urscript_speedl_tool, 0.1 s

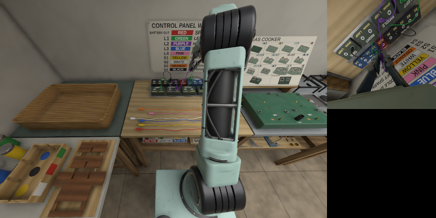R 196 384 698, -13 92 36, -90 -27 35, 12. Base. Camera 565, 0 76 65, 100 0 0

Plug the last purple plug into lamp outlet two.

speedl(in_tool([-0.110, -0.110, 0.063, 0.11, -0.37, -0.57]), a=5)
rq_move(255)
set_base([0.000, 0.000, 0.00])
